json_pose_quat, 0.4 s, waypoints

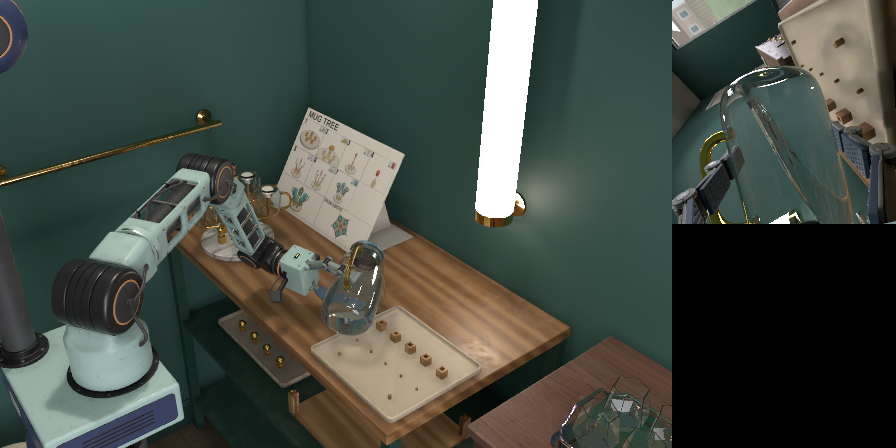R 587 58 923, 34 -94 -8, 22 16 -96, 114. Base. Camera -236 -1011 1894, 51 70 -51, 80 -59 -2
{"arm": {"position": [0.587, 0.058, 0.923], "rotation": [0.204, -0.028, 0.733, -0.648], "gripper": 0.114}, "base": [0.000, 0.000, 0.000]}

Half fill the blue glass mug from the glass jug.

{"arm": {"position": [0.588, 0.060, 0.935], "rotation": [0.177, -0.057, 0.721, -0.667], "gripper": 0.100}}
